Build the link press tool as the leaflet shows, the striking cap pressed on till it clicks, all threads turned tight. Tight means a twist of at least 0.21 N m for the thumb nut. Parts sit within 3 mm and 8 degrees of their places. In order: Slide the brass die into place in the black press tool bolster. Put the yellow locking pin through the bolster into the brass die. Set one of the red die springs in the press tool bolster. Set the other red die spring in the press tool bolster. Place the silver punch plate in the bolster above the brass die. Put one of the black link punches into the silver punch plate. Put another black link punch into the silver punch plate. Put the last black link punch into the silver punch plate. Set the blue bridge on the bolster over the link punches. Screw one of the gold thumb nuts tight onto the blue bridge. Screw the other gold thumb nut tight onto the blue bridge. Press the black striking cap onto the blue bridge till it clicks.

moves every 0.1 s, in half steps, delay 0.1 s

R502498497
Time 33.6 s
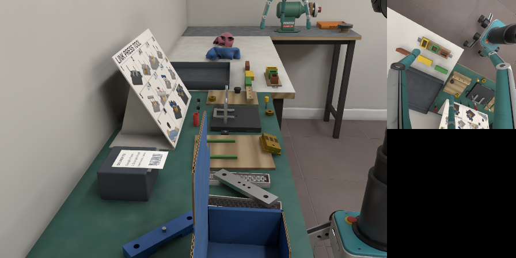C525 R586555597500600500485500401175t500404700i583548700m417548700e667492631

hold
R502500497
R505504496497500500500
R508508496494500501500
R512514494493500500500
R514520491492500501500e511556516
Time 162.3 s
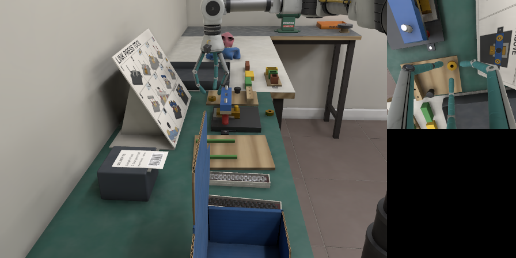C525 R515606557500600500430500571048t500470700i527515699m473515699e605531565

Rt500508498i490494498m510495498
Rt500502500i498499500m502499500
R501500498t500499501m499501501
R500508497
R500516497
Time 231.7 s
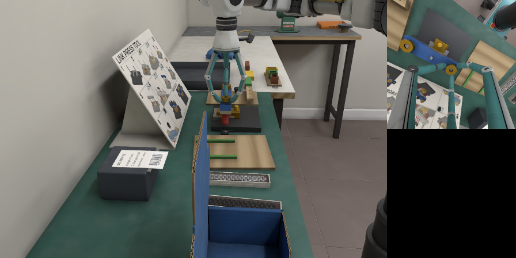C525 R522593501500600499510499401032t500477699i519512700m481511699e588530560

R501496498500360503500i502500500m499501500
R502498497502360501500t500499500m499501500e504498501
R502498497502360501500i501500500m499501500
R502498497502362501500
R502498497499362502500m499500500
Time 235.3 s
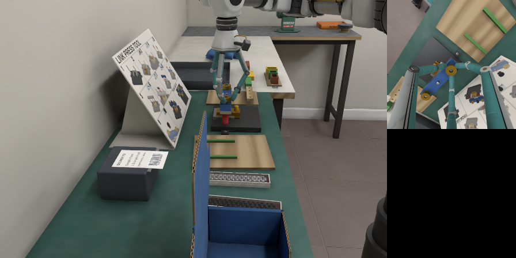C525 R523593501500600499400500508024t500481699i516508699m484510699e588530560

R502496497501638498500i475488490
R501496498500638500500t500518494
R501496498500638500500m522484490
R502496497500638500500
R502496497501638498500e503496502
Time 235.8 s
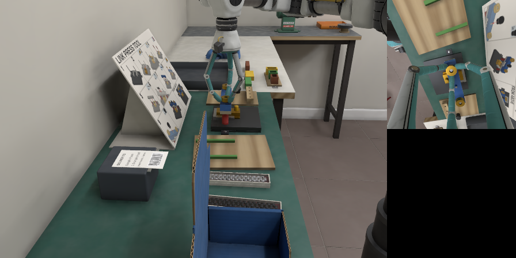C525 R522593501500600499462501592023t500482698i515508699m484510699e588530560

R502496497500638497500
R502496497500638497500
R502496497500640500500
R502496497501640498500
R502496497501640498500e506498502
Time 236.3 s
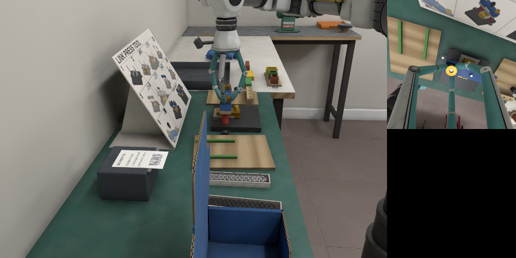C525 R522593501500600499558501581023t500482698i515508699m484510699e588530560

R502498497501638498500
R502496497500638500500
R502498497500638500500
R501496496500638500500i475488490m521483490
R501496496501638498500e503498502
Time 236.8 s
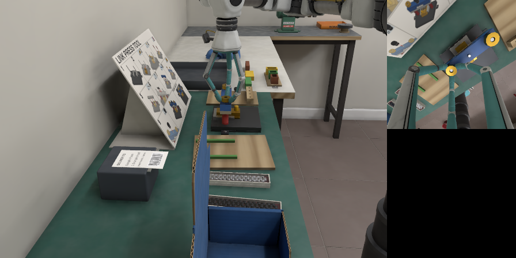C525 R523593501500600499600500504023t500482698i515508699m484510699e589530560

R501496496500638497500
R501496496500640497500
R501498496500640500500
R501498496500640500500
R501496496500638500500e506498502
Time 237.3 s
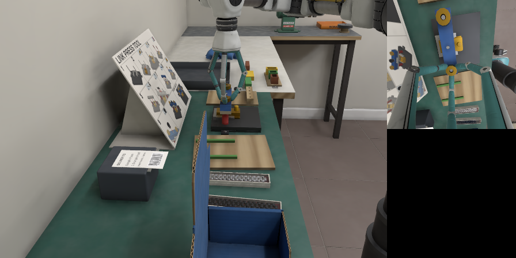C525 R523593501500600499548499412023t500482699i515508699m484509699e588530560

R500496497501638498500
R500498497501638498500
R500498497501640498500
R500498497500632500500
R498498499500594500500
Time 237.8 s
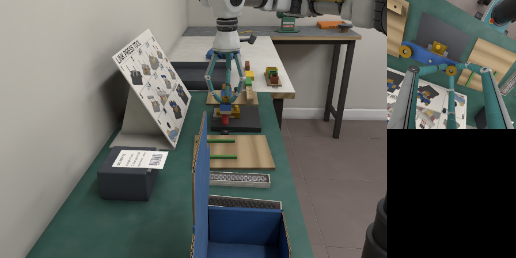C525 R523593501500600499452499412023t500482699i515508699m484509699e588530560

R498496499500550500500
hold
hold
hold
hold
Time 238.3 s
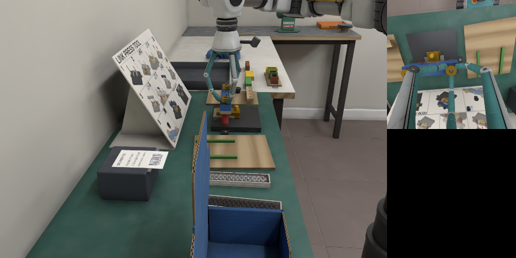C525 R523593501500600499434499425023t500482699i515508699m484509699e588531560

R501498498500498500500t500509498i487494496m511492496
R501498498500488500500t500501500i500500501m500500501e508494503
R500498500499448502500t500499500i501500500m499500500
R500498500500406503500t500499500i501501500m499501500
R501498498500376503500t500498499i501500499m499501499
R501498498502362501500t500498499i502500499m498502499
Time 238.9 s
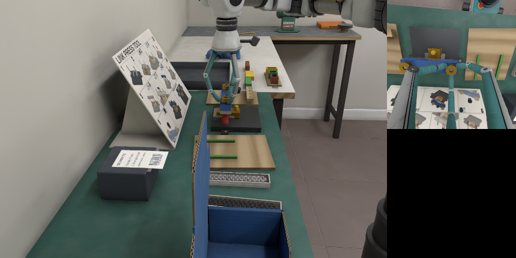C525 R522593501500600499462499407028t500479699i517511700m482510699e589530560

R502496497502358501500m498501500e503498502
R501498498500358500500
R502498497499358502500
R502498497499358502500t500499501i502501500
R502498497500358503500
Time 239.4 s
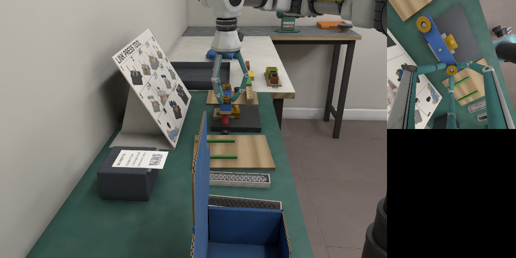C525 R522593501500600499560499420032t500477698i519511699m480511699e588530560

R501496498500358503500e504496501
R501496498500358503500m499501500
R501496498500358503500t500499500
R502498497499358502500
R501498498500358500500
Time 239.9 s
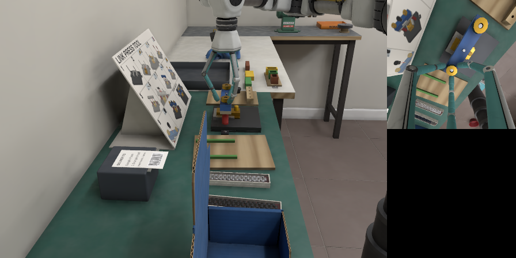C525 R523593501500600499599500510035t500476699i521512699m479512699e589530560

R500498497502358501500e503498502
R501498498500358503500
R502498497500358503500
R502498497499358502500
R502498497499358502500
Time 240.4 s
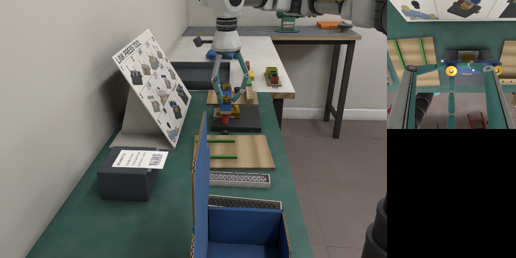C525 R522593501500600499532501595036t500475699i521512699m479512699e588530560

R501496498499358502500
R501496498500358503500e504496501
R501498498502358501500
R502498497502356501500
R502498497500356500500
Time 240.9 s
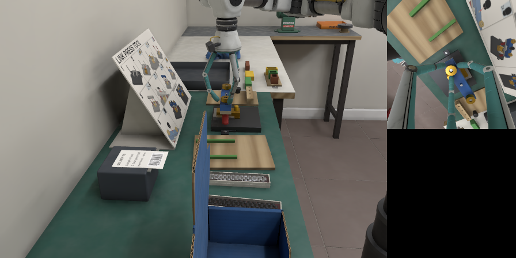C525 R522593501500600499443501582036t500475699i521512699m479512699e588530560

R501498498499358502500
R501496498499366502500
R501496498499404502500e506496502
R502498497500448500500
hold
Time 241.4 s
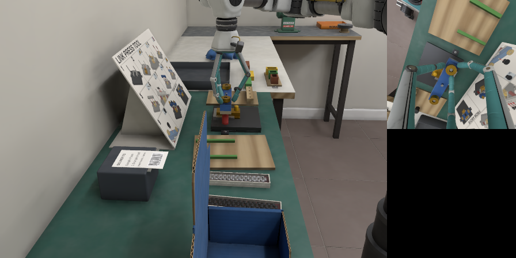C525 R522593501500600499400500504036t500475699i521512699m479512699e589530560

hold
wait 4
R500498500
hold
hold
hold
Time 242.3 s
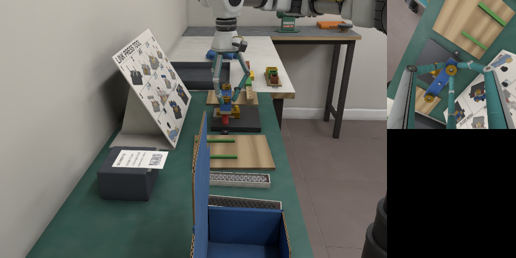C525 R522593501500600499400500502036t500475699i521512699m479512699e589530560

hold
Rt500504500i497498500m503498500
hold
R502498497502502501500t500504500i497498500m503498500
R502498497502506501500t500499500i497498500m503498500
R502498497500510500500i496498500m503498500
R501498498500520500500i501501500m503498500
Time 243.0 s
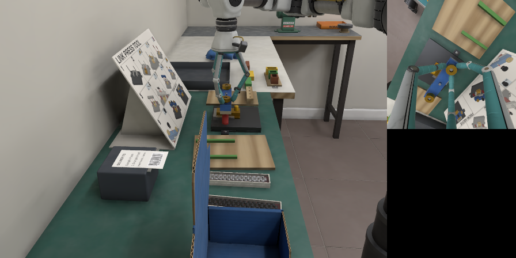C525 R522593501500600499400500504028t500478699i518510699m483510699e589530560

R501498498500554500500t500506499i494497498m505497498
R501498498500592500500t500516495i482490493m517490493
R502498497501620498500t500524491i471484487m527484487
R502496497501634498500t500518494i476488491m521486491
R501496496501638498500i476487490m522486490e503496502
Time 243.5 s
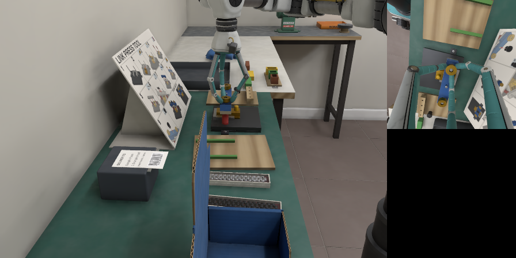C525 R523594501500600499416501555023t500481698i516509698m486509698e588530560

R500496497500638500500t500518494i476487490m522485490
R500496497500638500500i475486490m523485490
R500496497500638500500t500521493i472485488m527483488
R500496497500638500500t500524492i470483486m531482486
R500496497501636498500t500525491i469482485m532481484
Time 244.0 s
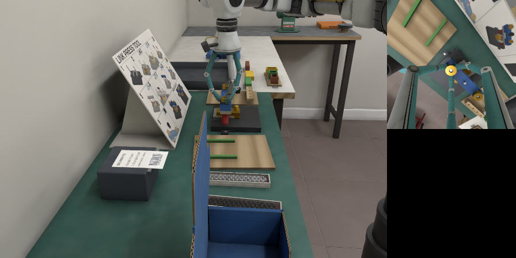C525 R523594501500600499501501600023t500481698i515509698m485509698e589530560

R500496497501636498500e503496502
R500496497500638500500
R500496497500638500500
R500496497500638500500
R500496497500638500500
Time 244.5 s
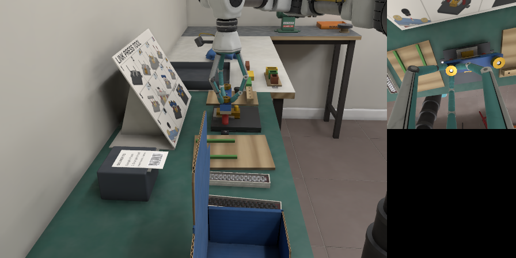C525 R523594501500600499585500553023t500482698i515509698m485509698e589530560

R500496497501638498500
R500496497501638498500e502496501
R498496499501638498500
R500496497500638500500
R501496498500638500500
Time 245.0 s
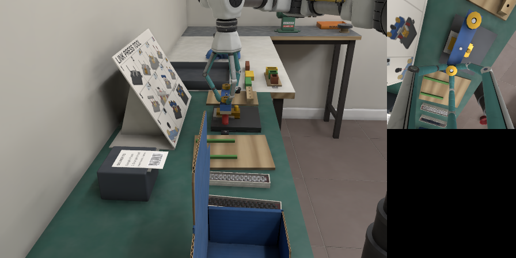C525 R523594501500600499590499457022t500482698i515510698m486510698e588530560

R501496498500638500500
R501496498501638498500
R501496498501638498500t500523491i467482484e504496501
R501496498501630498500
R501496498500594500500
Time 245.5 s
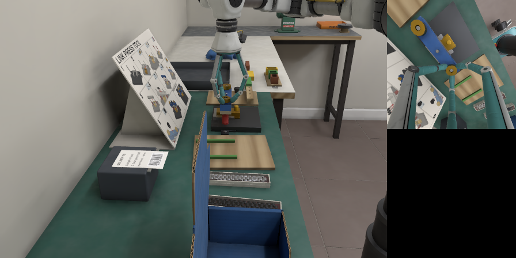C525 R522594501500600499512499401022t500482698i516508699m487510698e588530560

Rt500523492i466485485m529478485
hold
R504496498500506500500i463487484m527476485
hold
Ri463488484m526475485
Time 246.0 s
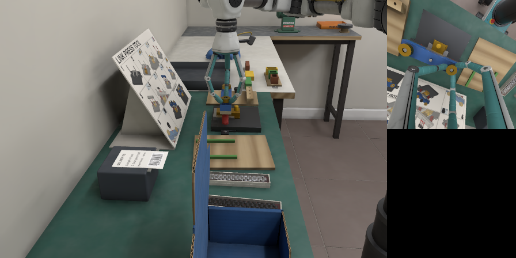C525 R522594501500600499481499402023t500482698i517507699m488511698e589530560

hold
R502496497500512500500
R502496497500534500500
R502496497500540500500i463488484m527475485
R504496498500530500500
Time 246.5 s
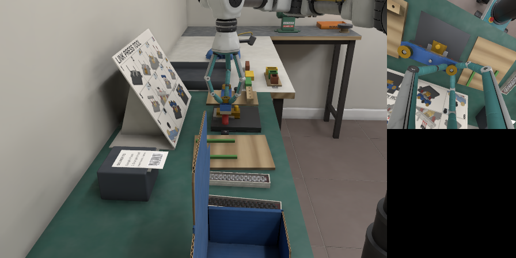C525 R522594501500600499468499405023t500482698i517508699m488511698e589530560

hold
Ri462488483m527474484
R502496497
hold
R502496497500504500500
R502496497500510500500
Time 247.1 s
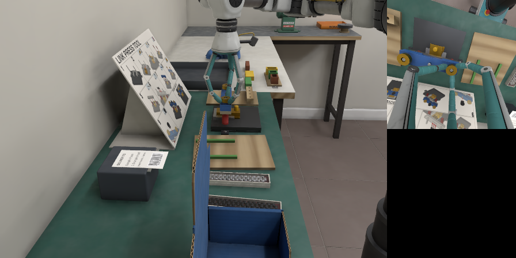C525 R522594501500600499463499407022t500482698i516509699m487510698e589530560

R502496497500518500500
R502496497501516498500i462489483
hold
Ri461491483m526472484
hold
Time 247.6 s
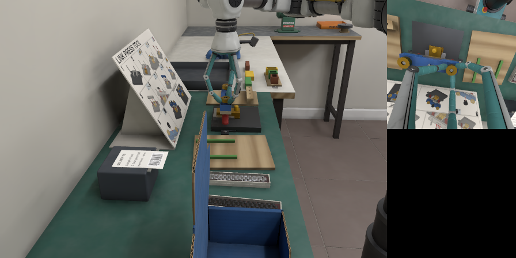C525 R522594501501600499456499410023t500482698i516508699m487511698e588530560

hold
Rt500512496i480494493m514486493
Rt500499500i500500501m501500500
Ri502499500m501501500
Rt500499500i502500500m500501500
Rt500499500i502501500m499501500
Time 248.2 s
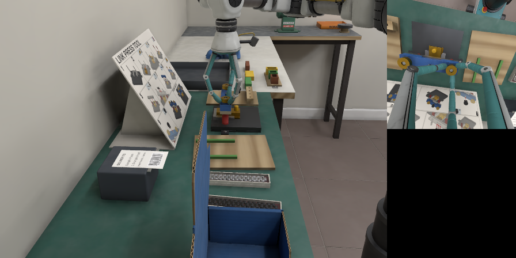C525 R523594501501600499455499411029t500479698i519509699m484512699e588530560

Rt500498500i502501500m499501500
R501496498t500494500i504503500m493503500
Rt500494501i504503500m493502500
Rt500497501i503503500
hold
Rm499499500
hold
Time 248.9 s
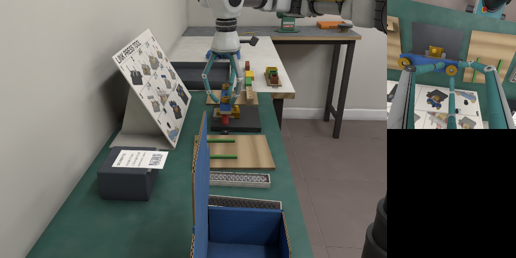C525 R522594501501600499455499411041t500473699i523513699m477514699e588530560

R503486500t500499500
R503466500
R506450515500502503500
R511444536
R520456567500504500500
R527476598501506498500
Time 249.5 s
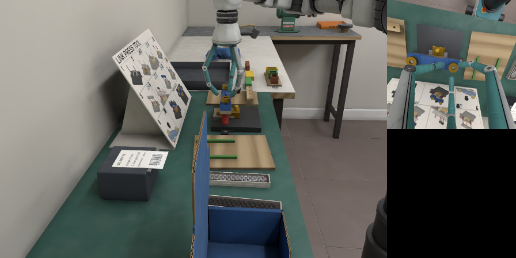C525 R523586505500600499454499411041t500472699i523513699m477513699e593528562

R532496618501506498500
R533506630500506500500
R534508632502506501500
R534508632502508501500
R534508632503508500500
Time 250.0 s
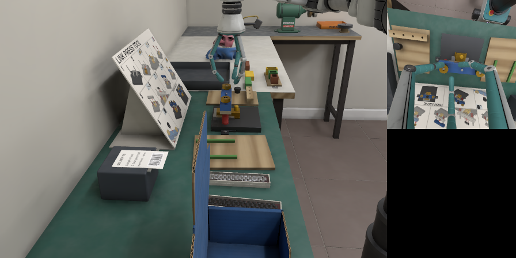C525 R530586533500600499450499413041t500472699i523513699m477513699e612527566

R535510631503508500500
R534510632503506500500
R534508632502506501500
R533512630502506501500
R532522624502508501500
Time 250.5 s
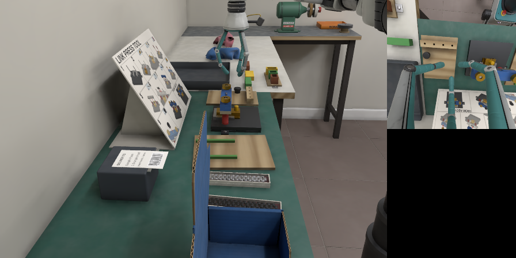C525 R536588559500600499446499416041t500472699i523513699m477513699e626526567

R528538606
R523560577503504500500
R514570545
R507566520
R502548507
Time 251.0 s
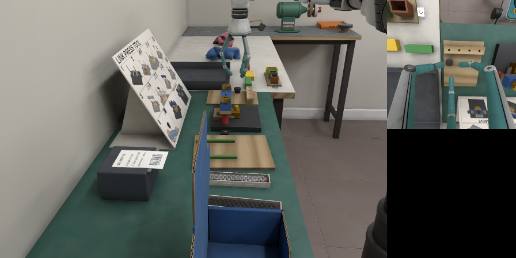C525 R541599578500600500443500418041t500472699i523513699m477513699e630526567

hold
R502510497
hold
hold
hold
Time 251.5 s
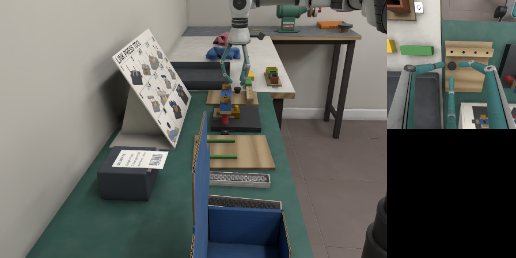C525 R541605578500600500443500418041t500472699i523513699m477513699e630527567

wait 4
R498506496500502500500
R498516493
R499524494
R501526496
R502524497
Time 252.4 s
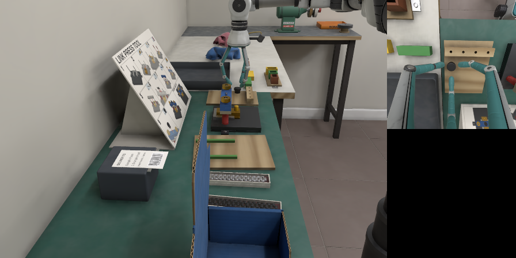C525 R541608578500600500442500418041t500472699i523513699m477513699e629527567

R501522498
R501514498
R501506498
hold
hold
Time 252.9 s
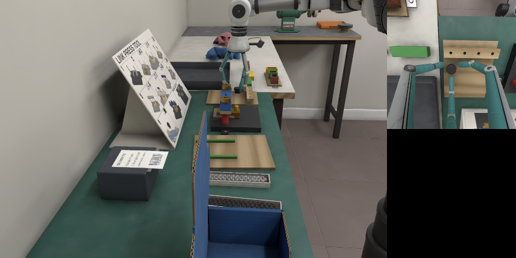C525 R541612578500600500442500418041t500472699i523513699m477513699e629528567

hold
Rt500505500i496498500m504498500
Rt500510500i491495500m509495500
Rt500511500i491495500m509495500
Rt500509497i488493496m512493496
Rt500522491i472484487m528484487
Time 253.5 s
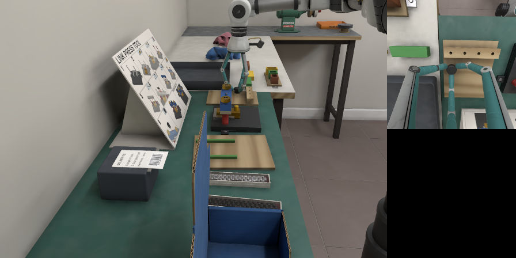C525 R541612578500600500442500418023t500482699i516509699m484509699e629528567

Rt500535484i456475475m543475475
R501486496t500537483i453473472m546474473
R500468493t500535484i454472472
R497446478500498500500t500534485
R490432453500494500500
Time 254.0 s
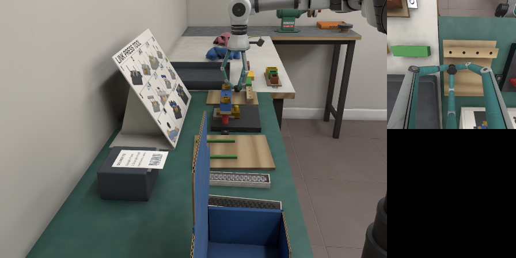C525 R540606576500600500443500418019t500485697i514510698m486508698e629527567

R482430424500490500500m546474473
R475434399500486500500
R470438386500486500500
R470440380500484500500
R469440377500484500500
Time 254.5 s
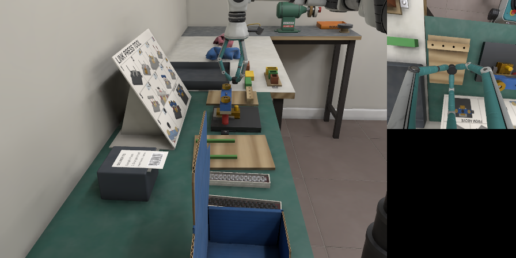C525 R534593555500600500451500413019t500485697i514509698m486508698e624527567

R469440377500484500500
R470440376500484500500
R471440378498484499500e426498492
R471442381498486499500t500533486i454471471m547475472
R472444384500486500500
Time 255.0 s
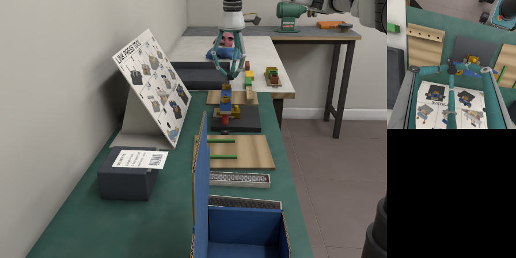C525 R528582532500600500461500408019t500485697i514509698m486509698e608528566

R477456398500488500500
R481472418500490500500
R489496444498492499500
R496518469
R500526487
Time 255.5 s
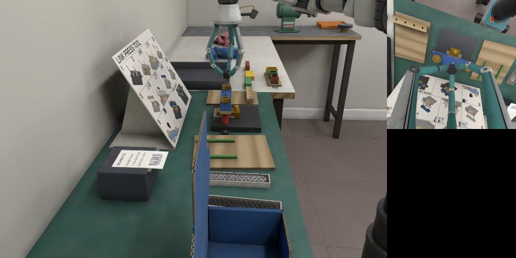C525 R524579516500600500467500405019t500485697i515509698m487509698e596528563

R501520496
R502510497
hold
hold
R501498498
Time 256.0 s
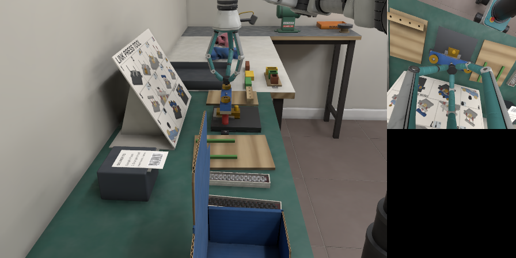C525 R524581516500600500468500405019t500485697i515509698m487509698e596529563

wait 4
R501510498497500500500t500532487i452472470
R502522501493500502500
R502532504492502501500
R502532504492502501500
R500528500
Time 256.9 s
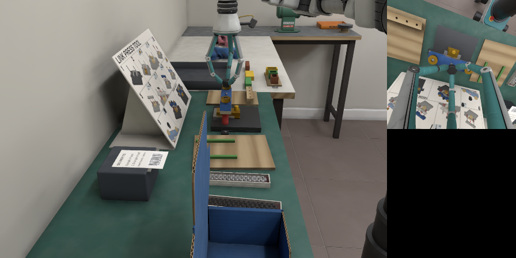C525 R524585516500600496467497406019t500485697i515509698m486509698e599531563

R501522498
R501516498
R502512497
hold
hold
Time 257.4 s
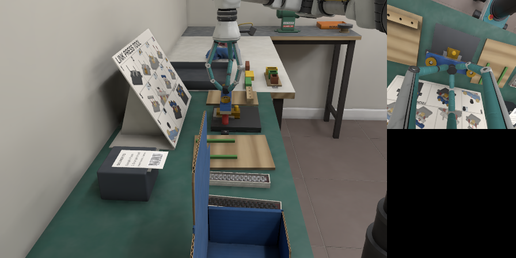C525 R524590516500600495467495406019t500485697i515509698m486509698e600532564

hold
R501498498
hold
hold
R501502498
R501508498
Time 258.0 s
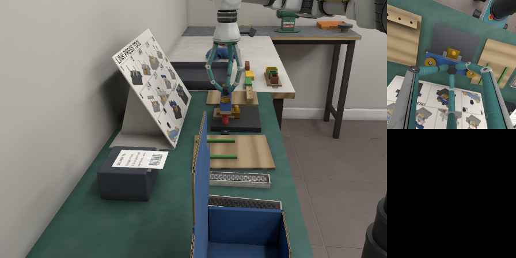C525 R524591516500600495467495406019t500485697i515509698m486509698e600532564

R501512498
R501514498
R501516498
R501520498
R501524498
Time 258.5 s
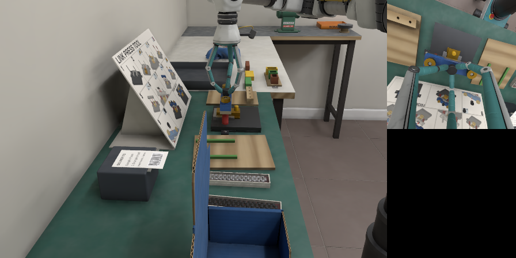C525 R524592516499600495467495406019t500485697i515509698m487509698e601532564

R501528498t500535485i454473473m544473474
hold
hold
hold
R501518498
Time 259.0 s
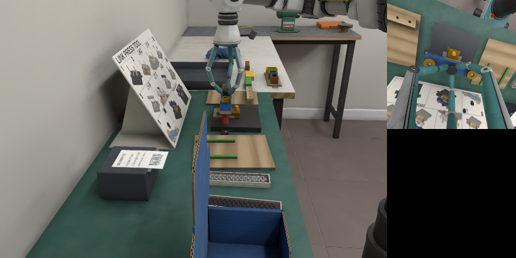C525 R524592516499600495467494406019t500485697i515509698m486509697e601532564

R501508498
R501500498
R501492498
R501492498
R501492498
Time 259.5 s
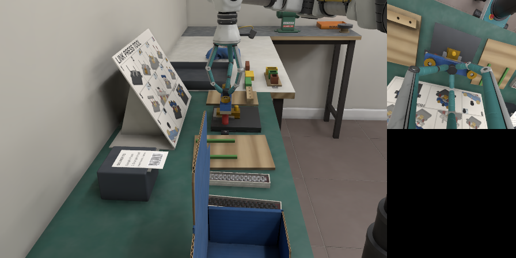C525 R524592516500600495467495406019t500485697i515509698m487509698e601532564

hold
hold
Rt500518493i475485489m524486489
Rt500501500i500500501m500500501
Rt500499500i501500500m499500500
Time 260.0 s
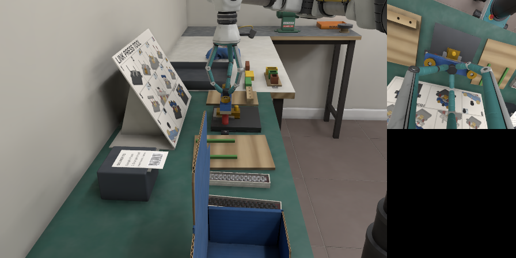C525 R524592516500600495467495406021t500485697i516510699m486509698e601532564

Rt500499500i501500500m499500500
Rt500498500i500500499m499500499
Rt500498500i501501499m498501499
Rt500492501i506503499m493504500
Rt500492501i506503500m493504501
Rt500493502m494503502
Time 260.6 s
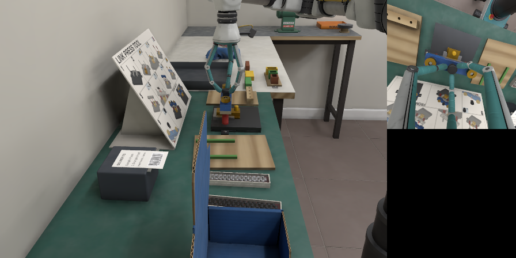C525 R524591516499600495467495406034t500477698i521513699m480512698e601532564

Ri502501501m497501501
Rt500498501
hold
R502486497
R502468497
R502446497
